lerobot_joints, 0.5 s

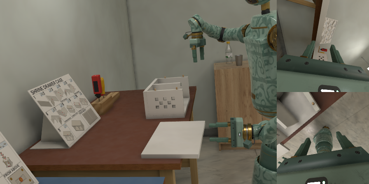R joints 84 75 -55 129 155 -140 140, 363 -335 1050, 0 0 -100, -53 -85 0, 84. L joints 8 66 -65 113 -70 -71 -115, 404 293 826, 98 -20 2, -2 0 100, 50. Torso joints 292. Base. Camera 586 1584 1297, 7 -98 -21, -99 -5 -11
{"right_j1.pos": 84.4, "right_j2.pos": 75.3, "right_j3.pos": -54.6, "right_j4.pos": 128.6, "right_j5.pos": 154.6, "right_j6.pos": -139.9, "right_j7.pos": 139.9, "right_grip.pos": 76, "left_j1.pos": 8.4, "left_j2.pos": 65.7, "left_j3.pos": -65.4, "left_j4.pos": 113.1, "left_j5.pos": -70.2, "left_j6.pos": -71.0, "left_j7.pos": -115.4, "left_grip.pos": 45, "t1.pos": 291.9, "forward.pos": 0.0, "left.pos": 0.0, "turn_left.pos": 0.0}

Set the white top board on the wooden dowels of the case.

{"right_j1.pos": 84.4, "right_j2.pos": 75.3, "right_j3.pos": -54.6, "right_j4.pos": 128.6, "right_j5.pos": 154.5, "right_j6.pos": -139.9, "right_j7.pos": 139.9, "right_grip.pos": 76, "left_j1.pos": 9.4, "left_j2.pos": 63.8, "left_j3.pos": -65.5, "left_j4.pos": 110.3, "left_j5.pos": -70.8, "left_j6.pos": -69.7, "left_j7.pos": -115.0, "left_grip.pos": 45, "t1.pos": 291.9, "forward.pos": -0.2, "left.pos": 0.0, "turn_left.pos": 0.0}
